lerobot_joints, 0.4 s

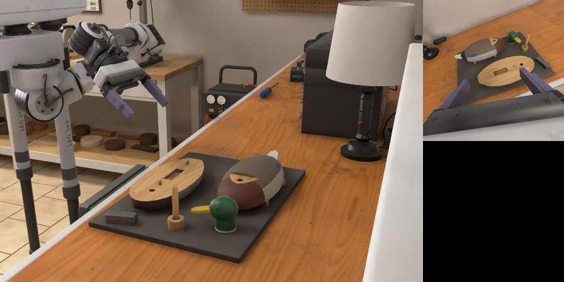R joints -77 108 55 142 103 84 -78, 653 6 1203, 79 7 -62, 9 -100 1, 110. Torso joints 675. Base. Camera 1457 -775 1508, -59 74 -33, 79 62 -1
{"j1.pos": -76.9, "j2.pos": 107.5, "j3.pos": 55.1, "j4.pos": 141.8, "j5.pos": 102.5, "j6.pos": 83.6, "j7.pos": -77.9, "grip.pos": 100, "t1.pos": 675.0, "forward.pos": 0.0, "left.pos": 0.0, "turn_left.pos": 0.0}

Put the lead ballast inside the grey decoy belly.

{"j1.pos": -52.7, "j2.pos": 111.1, "j3.pos": 68.4, "j4.pos": 135.3, "j5.pos": 111.1, "j6.pos": 97.2, "j7.pos": -97.3, "grip.pos": 49, "t1.pos": 674.0, "forward.pos": 0.0, "left.pos": -0.1, "turn_left.pos": 0.0}
